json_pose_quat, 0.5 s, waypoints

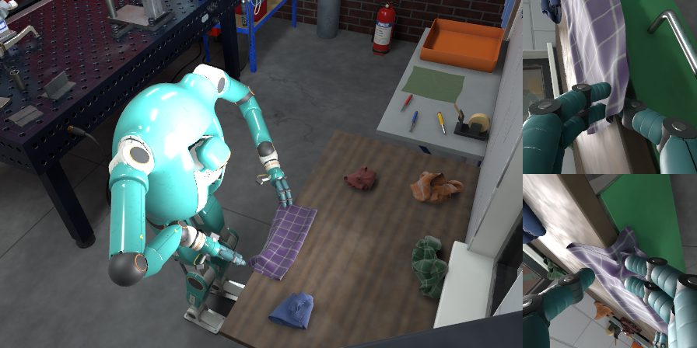R 321 -199 822, 74 27 -62, -67 43 -61, 28, tips 0 -23 145, 12 23 146, -12 22 146. L 358 123 791, 64 -64 -42, -30 30 -91, 0, tips 0 9 144, 12 -7 146, -12 -9 146. Base. Camera 806 -933 2078, -33 63 -70, 91 42 -4
{"right": {"position": [0.321, -0.199, 0.822], "rotation": [0.422, -0.522, 0.733, -0.113], "gripper": 0.028, "thumb": [0.000, -0.023, 0.145], "index": [0.012, 0.023, 0.146], "middle": [-0.012, 0.022, 0.146]}, "left": {"position": [0.358, 0.123, 0.791], "rotation": [0.206, -0.324, 0.779, -0.496], "gripper": 0.000, "thumb": [0.000, 0.009, 0.144], "index": [0.012, -0.007, 0.146], "middle": [-0.012, -0.009, 0.146]}, "base": [0.000, 0.000, 0.000]}

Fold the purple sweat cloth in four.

{"right": {"position": [0.342, -0.191, 0.840], "rotation": [0.352, -0.452, 0.818, -0.053], "gripper": 0.027, "index": [0.012, 0.021, 0.146], "middle": [-0.012, 0.021, 0.147]}, "left": {"rotation": [0.205, -0.324, 0.779, -0.496], "thumb": [0.000, -0.011, 0.133], "index": [0.012, 0.010, 0.138], "middle": [-0.012, 0.009, 0.138]}}
